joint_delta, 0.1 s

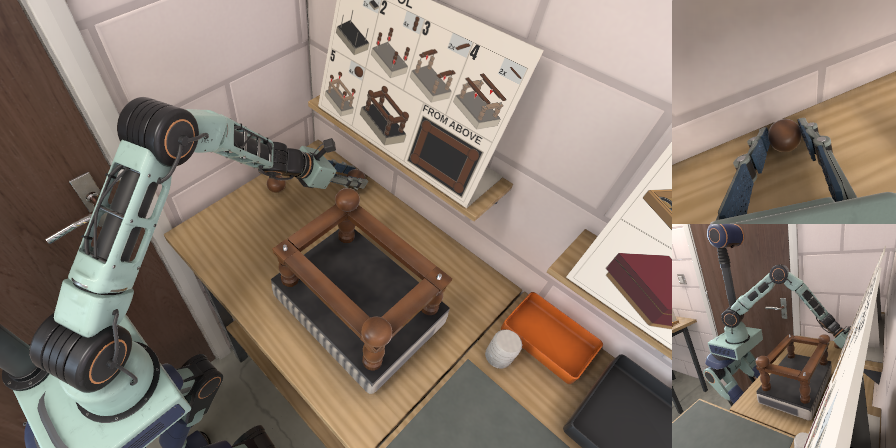R joints -22 48 -5 95 69 -23 133, 750 120 32, 77 -17 -61, -19 -98 3, 50. Torso joints 286. Base. Camera 130 -486 924, 42 46 -79, 73 -68 -1

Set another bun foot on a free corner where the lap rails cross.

R515462495526490588424490 B500500500
